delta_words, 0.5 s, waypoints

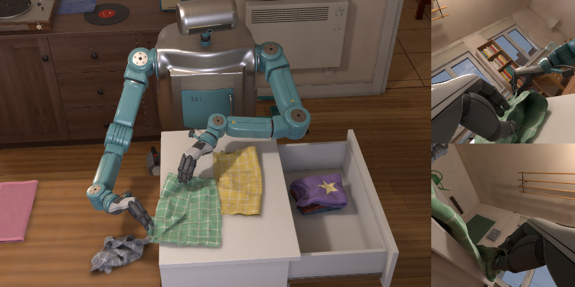R -233 1366 1229, 67 41 -61, 30 -91 -28, 0, tips 15 40 126, 23 50 126, 4 47 126. L -126 1353 1414, -29 77 -57, 35 64 68, 20, tips 15 -29 124, 21 -65 125, 4 -63 125. Base. Camera 1600, -1 65 76, 100 2 0

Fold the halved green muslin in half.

R near 1 tipaway 0t501510496i498492497m500498499 L right 0 close 15t499494500i500508500m500510500 B499500500
